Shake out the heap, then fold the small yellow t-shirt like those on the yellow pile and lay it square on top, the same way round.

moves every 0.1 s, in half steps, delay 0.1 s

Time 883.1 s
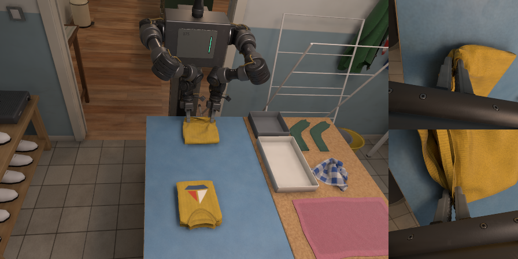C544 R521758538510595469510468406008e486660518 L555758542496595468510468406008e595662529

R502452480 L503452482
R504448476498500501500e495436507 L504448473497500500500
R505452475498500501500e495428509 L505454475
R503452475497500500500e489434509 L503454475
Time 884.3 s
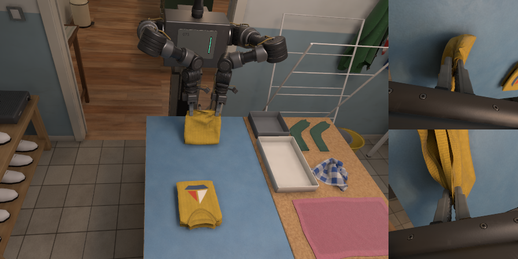C544 R523732521509596475510474404008e469633518 L557732525495596474510475404007e612634536

R505464462510500500500 L505466462508500501500
R504464463510500500500 L505464462508500501500
R502464462510500500500 L504464463510500502500
R502464462510500500500 L502464462511500504500
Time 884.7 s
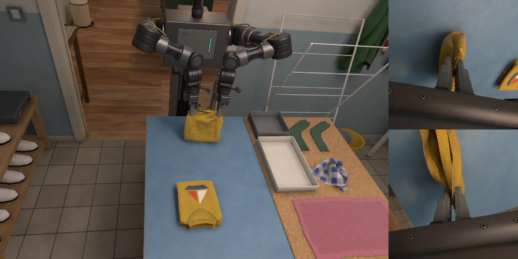C544 R523726515509598481510480403008e464630519 L558726518495598479511480403007e615632538

R504464461512500498500 L505466462511500504500
R506464459512500498500 L506464459511500504500
R504464463512500498500 L505464462511500504500e501482507
R503462466510500500500 L503462466508500504500e496478508
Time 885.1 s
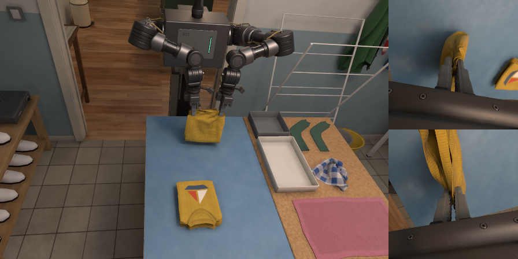C544 R524719507510599489510488401008e461628519 L559719510492599487511488401007e618629539

R501460473510500500500 L503460475508500504500
R502458480510500500500e503476510 L502456480508500504500
R503454485507500499500e504472512 L502454483508500501500
R503452485506500501500e506470513 L501452486508500501500
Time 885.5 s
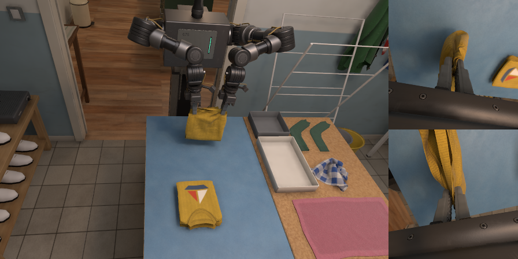C544 R525711502511599495510494401008e460624521 L559711505490599493511494401007e617625541

R501450489506500501500 L501450489507500499500
R500448490508500501500 L500448490506500501500
R501456494 L501456494506500501500
R500466497506500501500 L500466497506500501500
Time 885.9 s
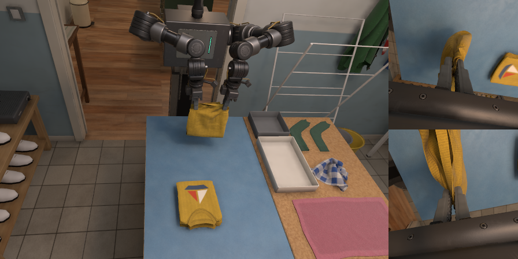C544 R525701499510599500510499401008e461619523 L559701503489599497511498401007e615620543

R500482500 L502482499
hold
R500500500
L500500500
hold
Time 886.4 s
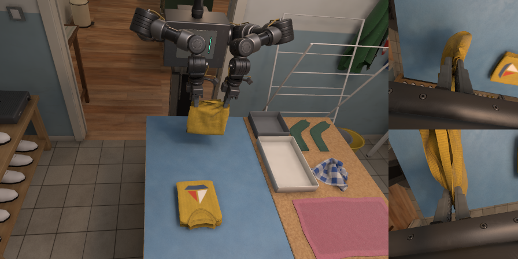C544 R525698499510599501510500401008e462617524 L560698503489599499511500401007e614618543

hold
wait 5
R509498508500506500500 L511498504502504499500
R521498516502510499500 L523496507502510499500
R536496528503518497500 L539496510503518497500
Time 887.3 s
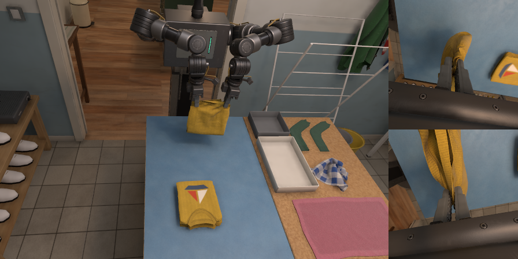C544 R526698500510599501508500400008e462617524 L561698503490599500509501400007e614617543

R547494536505522496500 L547494511505522496500
R553494540505524496500 L551494512505526493500
R554494541506524495500 L551494512505526493500
R551494541506526495500 L549494512503526495500
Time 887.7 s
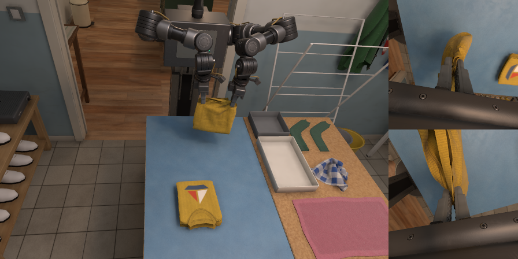C544 R535697507512599502494503400008e467618524 L570697505493600503494503400007e617616546

R551494541505526496500e529500504 L547494511505524496500e514482517
R551496541505524496500 L546494509505524496500
R553494540505524496500 L546494512503524495500
R553496540505524496500 L544494510503524495500
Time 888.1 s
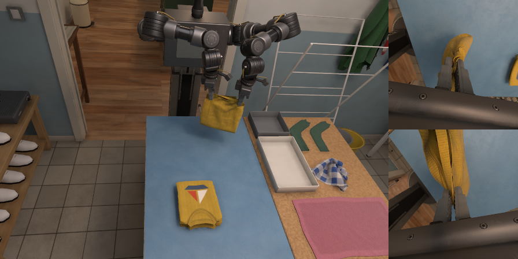C544 R545696514516599503478506403008e473618525 L579696507496600507478506403007e620613549

R553494540505524496500 L544494510505526493500
R552496538505524496500 L543496509505526493500
R553494537503524495500 L542494510503524495500
R553496537503524495500 L540494511503524495500
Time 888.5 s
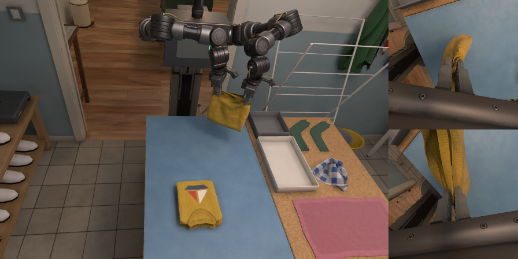C544 R555695522518598503462510408008e480620526 L587695509502599510463510408007e622611551

R554494538505524496500 L540494511505524496500
R554494538505524496500 L540494511505524496500
R555494535505524496500e542500517 L540496511505522496500
R555496535503522495500 L539496512503524495500
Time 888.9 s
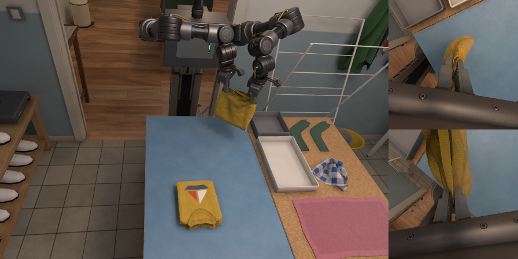C544 R566694529521598502448513415008e488621528 L595694511506599512449513415007e624609553

R555496535505522496500 L537494514503524495500
R555494535505524496500 L537492514503524495500
R556494534505524496500 L539494512503522495500
R556494531502524496500 L539496512503524495500e505486516
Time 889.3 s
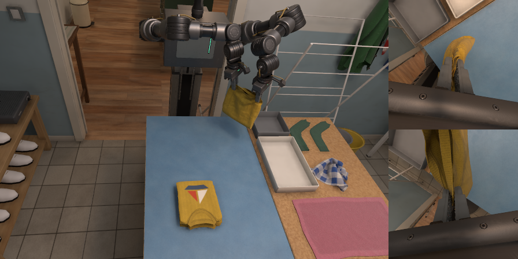C544 R576693536524597502436517425007e497622532 L603693513511599513437517424007e625607556

R554496531502522496500 L537496514505524496500e505486516
R544496526502518496500 L529494513503520497500
R532496520503514497500 L522496511503514497500
R518498509
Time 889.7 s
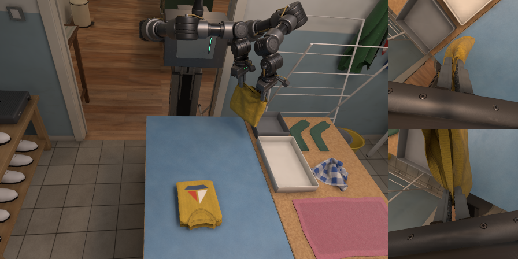C544 R586693541526597500427520434007e506623536 L609692516515598513427520434007e627605558

R505498503502504499500 L504500502
hold
hold
hold
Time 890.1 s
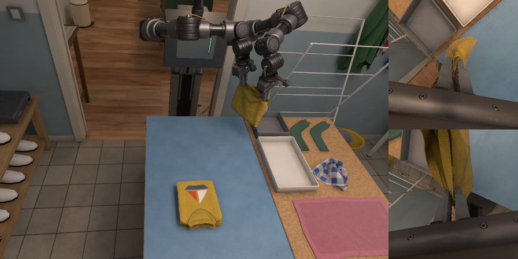C544 R588693542527596500426521436007e508623538 L610692516516598514426521436007e627604559

hold
hold
R500500500 B500500499
B500500494
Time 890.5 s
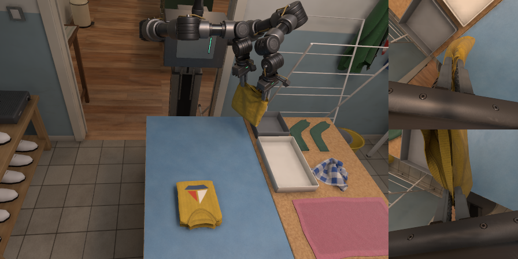C544 R588693542527596500426521436007e508623537 L610692516516598514426521436007e627604559

B500500487
B500500479
L496498498500502500500 B500500473
R496500498 B500500466
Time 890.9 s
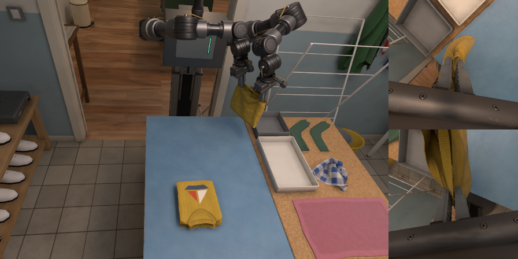C544 R584693539527596499423521439007e505623538 L606692513516598513424521439007e625604556

B500500460
L497500500 B500500454
R498498501500502500500 B500500448
B500500442
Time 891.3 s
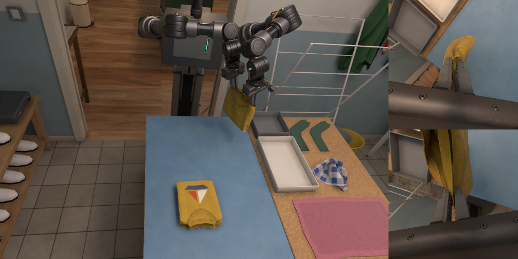C544 R573693532526596496417521449007e495623540 L591692503518598511417521449007e616604545

R497498500 B500500437
R497500500 B500500432
B500500427
L497498500 B500500424
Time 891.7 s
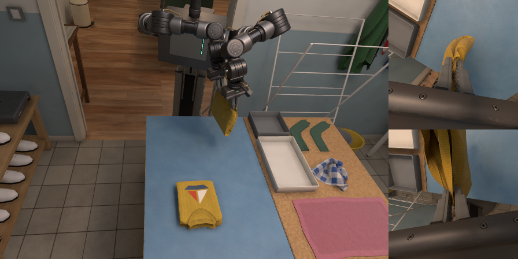C544 R553693524525596491409521465007e479623546 L566692492519598508409521465007e599604529

B500500421
B500500416
B500500415
L498500501 B500500412
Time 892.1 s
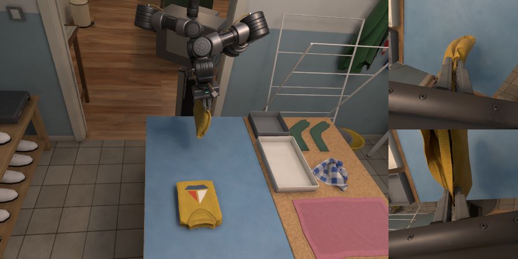C544 R528693519523596486403521487007e460623557 L532692485521598503403521486007e573604514

B500500411
R498498501 B500500410
B500500409
B500500410
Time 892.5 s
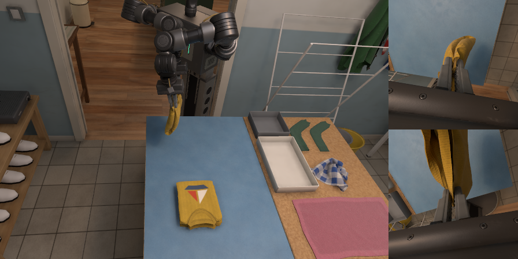C544 R499693521518596481403521512007e443623574 L495692487521598498403521511007e542604505

B500500409
B500500411
B500500414
R501500502 B500500416
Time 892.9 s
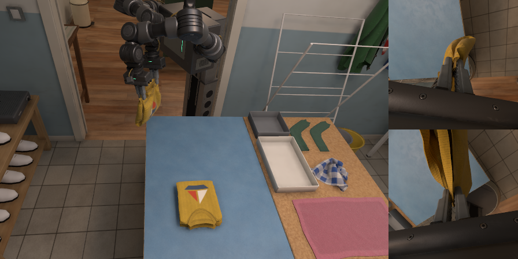C544 R468693531512596476410521539007e429623601 L454692500519598492410521538007e501604504

B500500418
B500500422
B500500425
B500500429
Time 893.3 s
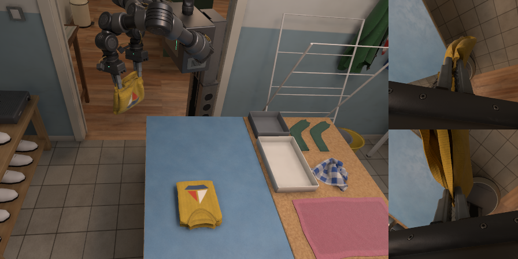C544 R449693544507596474420521556007e424623617 L429692515517598488419521555007e479604509

B500500434
L503498500 B500500439
B500500444
B500500450
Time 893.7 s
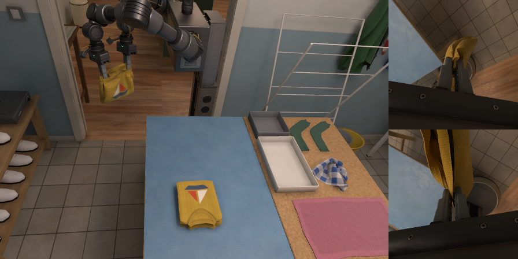C544 R434693558502596473431521570007e423623636 L410692534515598485431521569007e456604519

R502498499 L502500499 B500500457
B500500464
R503500497 B500500470
B500500476
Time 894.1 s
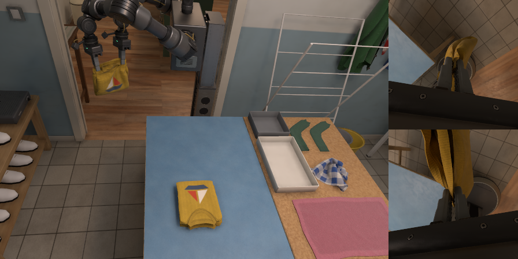C544 R425693569499596473440521577007e424623648 L399692548513598484440521577007e442604528

L502500499 B500500483
R502498499 L503500497 B500500491
B502500497
B509500500
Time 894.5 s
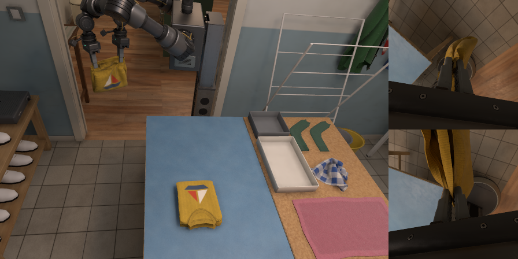C544 R423693573498596473443521580007e425623653 L395692553512598483443521579007e437604532

B520500500
R496502501500500500500 L493502501500500500500 B533500500
L488504502 B545500500
R488504502 B555500500
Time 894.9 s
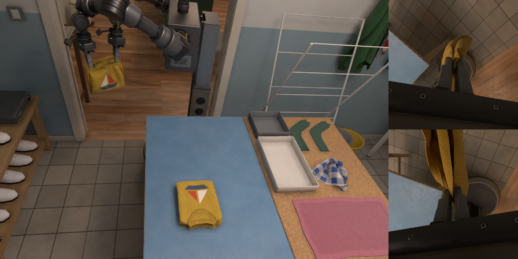C544 R415692572497596473443520580007e419623652 L387692552512598483443520579007e430604532

B563500500
B567500500
B569500500
B568500500
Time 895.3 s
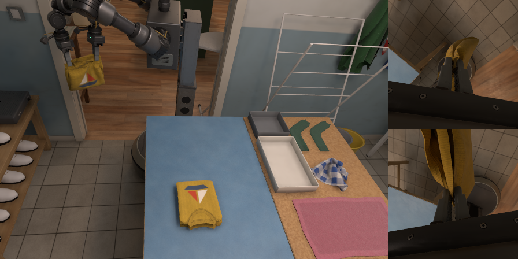C544 R388693572498596473443521580007e394623652 L360692551512598483443521579007e405604531

B566500500
B561500500
B554500500
B544500500
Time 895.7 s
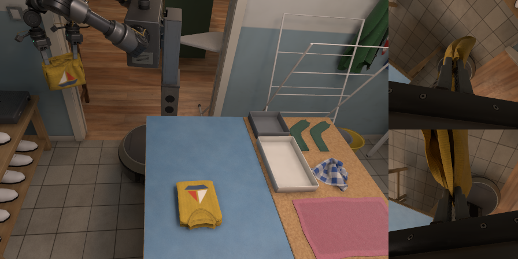C544 R361693571498596473443521580007e367623651 L334693551512598483443521579007e378604530

B532500499
B519500499
B508500500
B503500504
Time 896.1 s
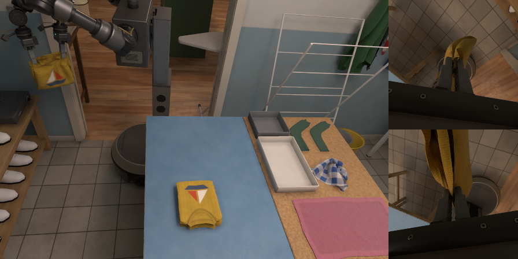C544 R349693571498596473443521580007e353623651 L321693551513598483443521579007e364604530

B505500511
B509500518
B513500525
L495504497 B517500532
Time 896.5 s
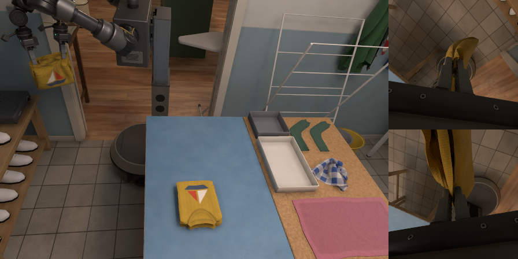C544 R350692568498596473440521578007e350623648 L323692547512598483440521577007e364604528

R499500498 B521501539
B524501544
L504498499 B527501549
R502500499 B530501555
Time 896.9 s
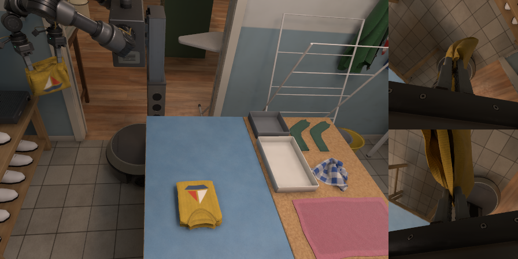C544 R349692556502596473432521571007e341623637 L324692532514598485432521570007e368604519

B533502561
B536502567
R502500499500498500500 L500500497 B539503572
L502500496500498500500 B541503575
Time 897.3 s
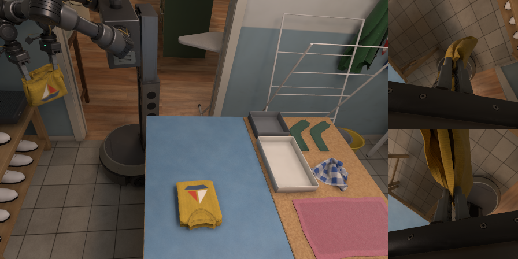C544 R350693539506596474421521558007e328623618 L330692511517598488421521557007e375604506

R502500499 B543503578
B544503580
B547504585
R502500499 B548504587
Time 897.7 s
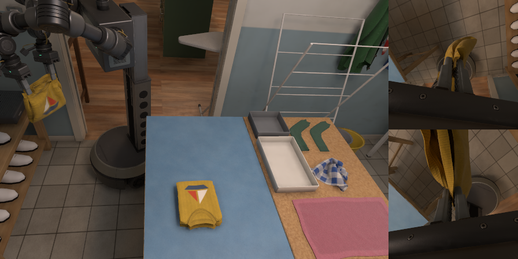C544 R356693517512596476410521538007e317623590 L343692485519598492410521537007e387604491

B549504588
B549504589
B548504589
B549505591
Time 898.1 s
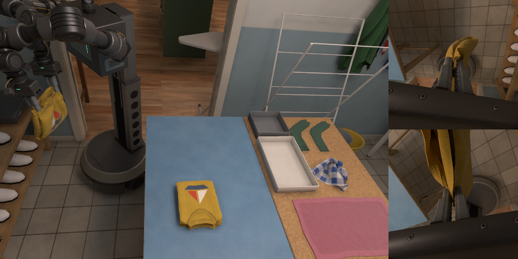C544 R370693491519596481403521511007e312623547 L366692457521598498403521510007e409604474

B549505589
L503500500 B549504587
B548504584
B546504584
